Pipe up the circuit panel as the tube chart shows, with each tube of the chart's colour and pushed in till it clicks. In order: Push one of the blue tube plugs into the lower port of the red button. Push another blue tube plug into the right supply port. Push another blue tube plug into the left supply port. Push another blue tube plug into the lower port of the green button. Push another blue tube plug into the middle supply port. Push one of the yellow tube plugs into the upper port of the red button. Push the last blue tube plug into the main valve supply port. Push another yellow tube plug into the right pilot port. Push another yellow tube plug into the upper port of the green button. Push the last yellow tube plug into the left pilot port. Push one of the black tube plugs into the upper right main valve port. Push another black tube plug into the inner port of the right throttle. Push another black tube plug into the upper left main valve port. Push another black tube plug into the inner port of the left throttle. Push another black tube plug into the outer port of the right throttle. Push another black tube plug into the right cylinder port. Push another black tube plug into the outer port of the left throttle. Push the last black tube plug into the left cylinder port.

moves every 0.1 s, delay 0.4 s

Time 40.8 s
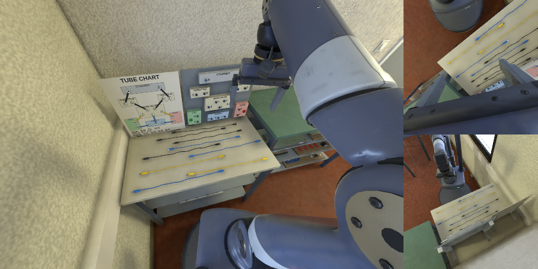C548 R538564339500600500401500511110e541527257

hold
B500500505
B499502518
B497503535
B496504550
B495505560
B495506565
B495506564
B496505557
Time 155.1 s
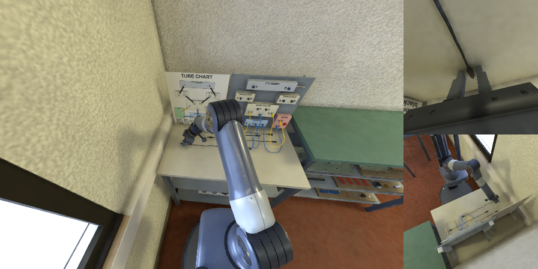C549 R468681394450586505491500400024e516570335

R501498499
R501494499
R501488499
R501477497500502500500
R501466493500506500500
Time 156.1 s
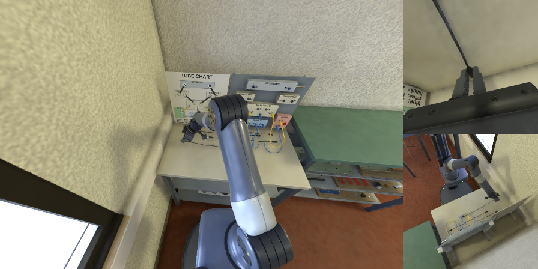C549 R469669392451587508484500401011e518563330

R503447480500518500500
R504448480500518500500
R505447481500518500500
R508448484499520500500
R513447487499522500500
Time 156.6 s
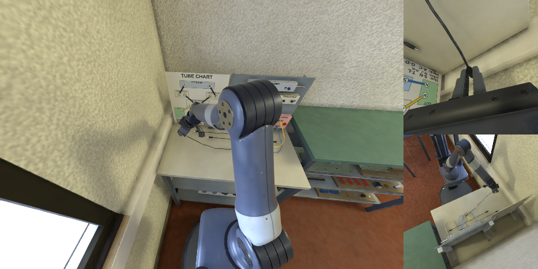C549 R470641382456587523455500411011e522542308

R518449490500525501500
R522450493500527501500
R524450495500528500500
R526453496500527500500
R532463499500524500500
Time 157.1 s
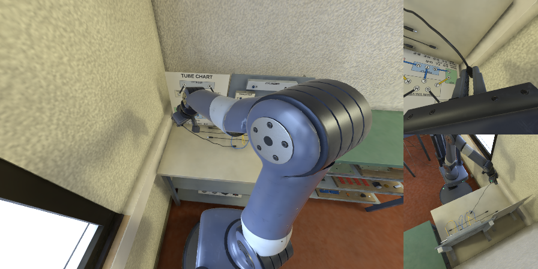C548 R475613374467587538425500434011e529530284

R540476502499520500500
R547490507499516500500
R553499510500512500500
R555505511500510499500
R556506512500510499500
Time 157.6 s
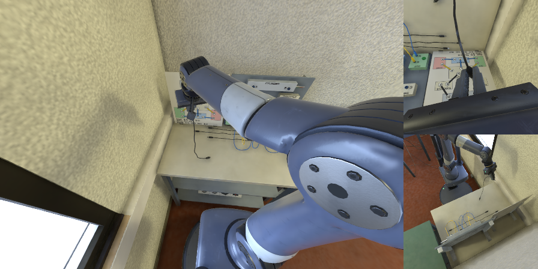C548 R489590372488586549403500476011e536527270

R555506512500511500500
R556507512500510500500
R556511513500508499500
R556515514501506499500
R555521515
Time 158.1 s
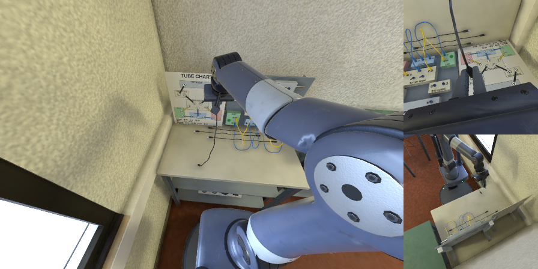C548 R518590377499587550400500498011e539527267

R556526517
R556529518500501499500
R555529518
R555529518
R555529518
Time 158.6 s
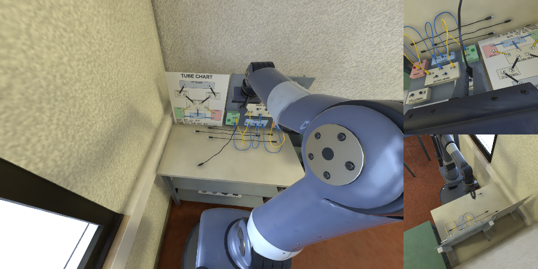C548 R548598385504586550400500509011e541527272

R555530518
R554529518
R551526518
R546524517
R538520516
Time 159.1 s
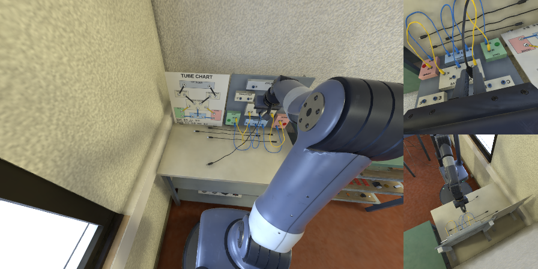C549 R578614395505587550400500509011e549531289

R532517515
R524512512
R516508507
R507503503
hold
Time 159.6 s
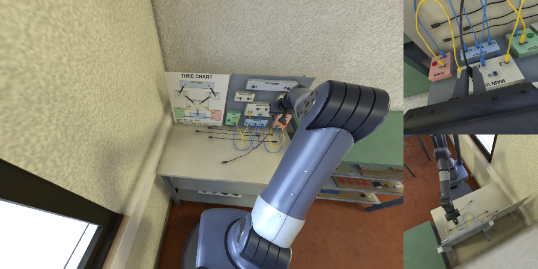C549 R602628404505587550400500509011e563541305

hold
hold
hold
hold
R498499499
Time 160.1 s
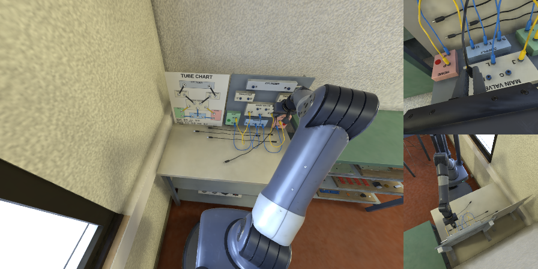C549 R608631407505586550400500509011e568546310

hold
hold
hold
R495502503
R489504508
R483506512
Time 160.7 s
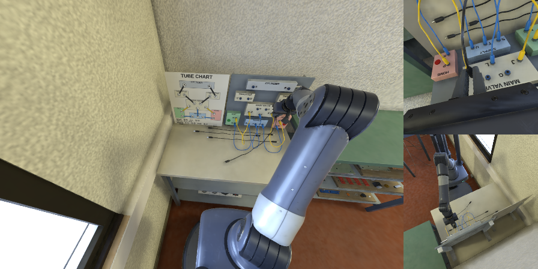C549 R608631407505586550400500509011e567546310

R482506514
R488504514
R495502512
R499500510
R500499509
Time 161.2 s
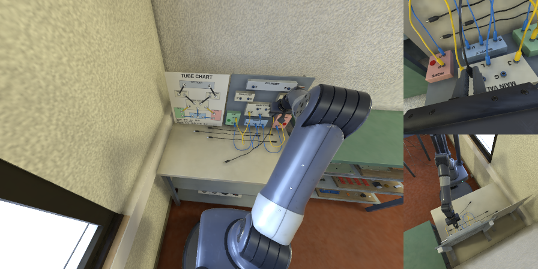C549 R603633411505587550400500510011e566547312

R501500508
R501499508
R501498510
R500499512
R501499512
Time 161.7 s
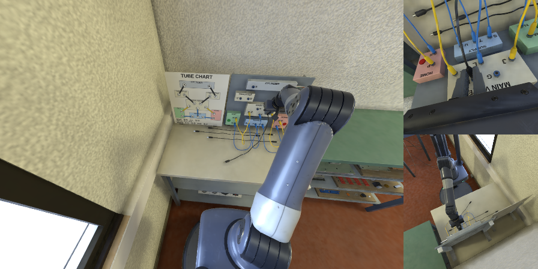C549 R600634417505587550400500509011e565550317

R501499512
R500499509
hold
hold
R500499503
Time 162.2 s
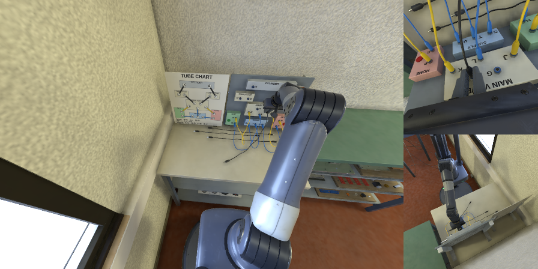C548 R601634422505587549400500510011e566553321

R500499497
R500499496
hold
hold
R499499497500499500513
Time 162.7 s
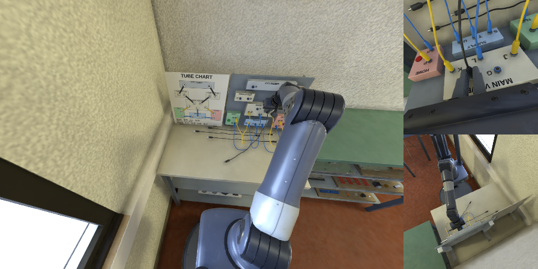C548 R601634421505587549400500510011e566553321

hold
R500498498
hold
R500497497
R500492495
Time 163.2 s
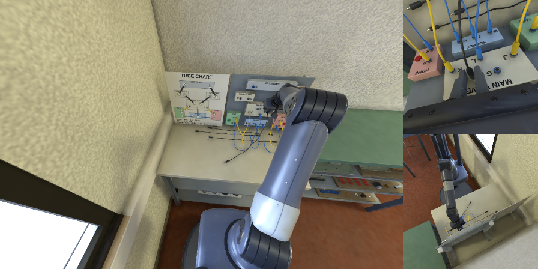C549 R601634421505586550400501509022e566552319

R499485488
R497478477
R493478467500496500500
R486484462500490500500
R478493462500481500500
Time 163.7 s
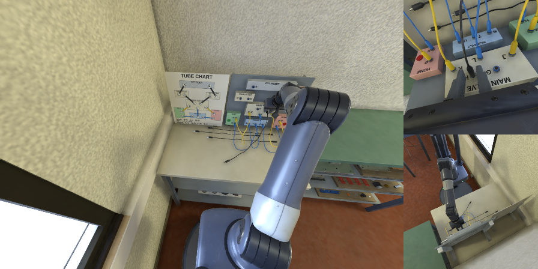C549 R601632419505586550400501509024e566551318

R470502466500472500500
R465509470499466500500
R463513472499464501500
R463515472500463501500
R462518471500463500500
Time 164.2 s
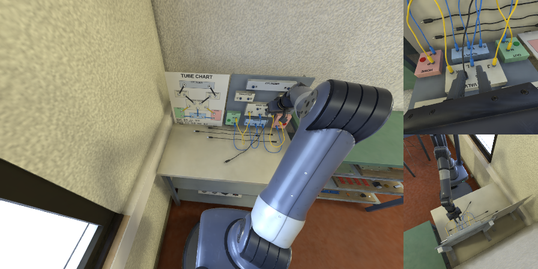C549 R593625402495586551401501488024e562540304

R462523471499463500500
R463529472499464500500
R464537472500464501500
R464544472500464500500
R465544472499465500500
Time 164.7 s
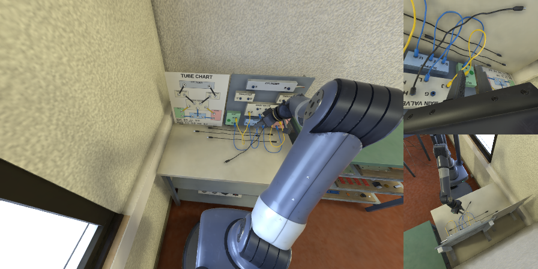C549 R573633386465586536430501429024e561538301

R464539471499464500500
R466532471500465500500
R466528472500466500500
R472522477500471500500
R481515483500479500500
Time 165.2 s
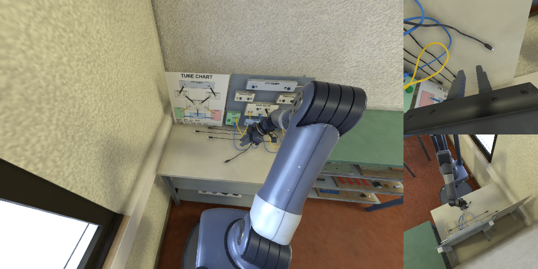C549 R553654371450587505489500401024e561544310

R490507490500489500500
R495503495500496500500
R499500499500499500500
hold
hold
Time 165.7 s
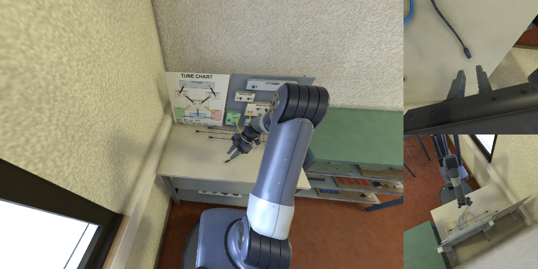C549 R539667360454587480540500408024e555549320

hold
hold
R501500499
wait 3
R500507500
R500515500
R499522500
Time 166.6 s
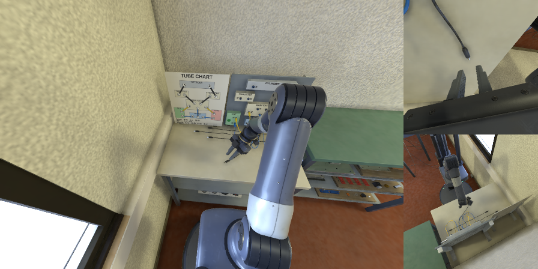C549 R539667359455587479541500409024e554550320

R499524500
R499522500
R500516500
R500511499
R501506499
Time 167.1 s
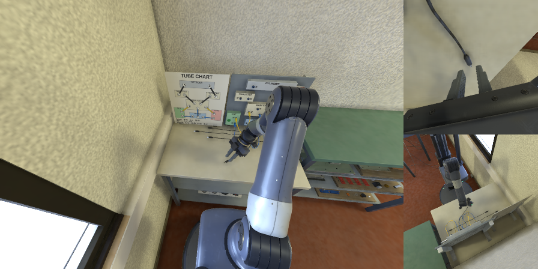C549 R538674360454587479542500409024e555553324

R501503499
hold
hold
R500501499500500499494
R501500500500500499476
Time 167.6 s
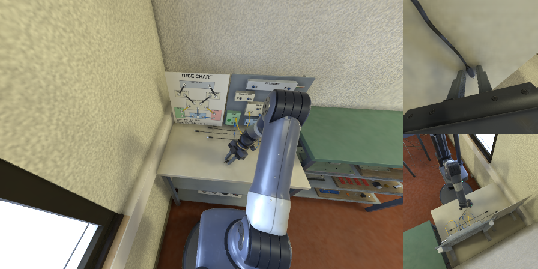C549 R538681360454586479541500409024e555558329

hold
R501499498500500500500
hold
hold
R500494499
R501488500500501500500
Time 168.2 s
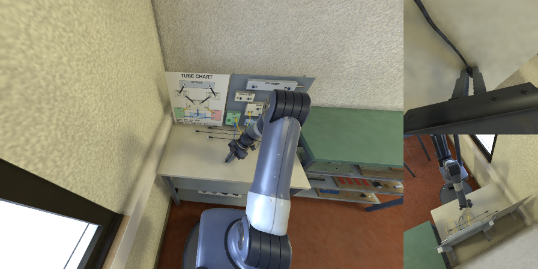C549 R538681360454587479541500409011e555558329

R508477501500506500500
R517468502500512500500
R531461505500521501500
R541459508500529501500
R548457512500534500500
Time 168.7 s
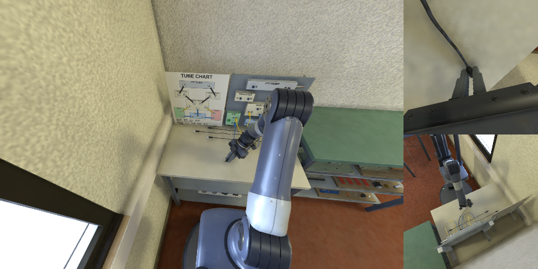C549 R539677360454587480540500408011e555556327

R549458515500535500500
R550458520500535500500
R549459523500534500500
R549459525500533500500
R549460525501533500500
